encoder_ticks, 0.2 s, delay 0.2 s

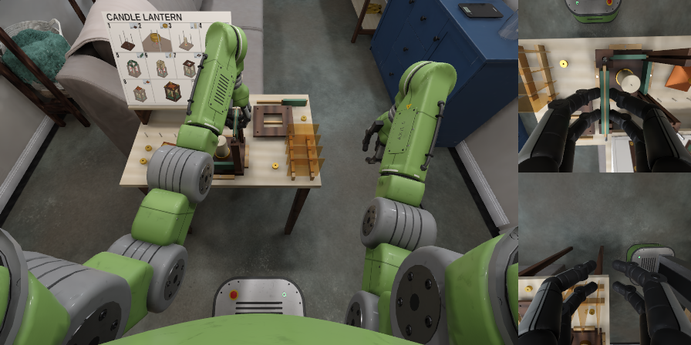R joints 20 -9 87 37 115 153 -84, 495 -347 988, 0 0 -100, -100 1 0, 21, tips 19 -19 147, 18 19 146, -18 19 146, -18 -19 147. L joints -14 24 63 24 124 142 45, 607 72 1004, 1 0 -100, 6 100 0, 7, tips 18 11 146, 18 -12 146, -18 -10 146, -18 13 146. Torso joints 726. Base. Camera 102 -1 1556, 50 0 -87, 0 -100 0
2273,1945,3037,2468,3362,3791,1096,21,19,-19,147,18,19,146,-18,19,146,-18,-19,147,1893,2318,2765,2319,3463,3661,2560,7,18,11,146,18,-12,146,-18,-10,146,-18,13,146,726,0,0,2048

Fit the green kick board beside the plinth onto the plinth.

2273,1946,3036,2468,3362,3790,1096,22,19,-19,147,18,19,146,-18,18,146,-18,-20,147,1894,2303,2711,2363,3499,3612,2596,0,18,1,142,18,3,140,-18,5,140,-18,-3,139,726,0,0,2048
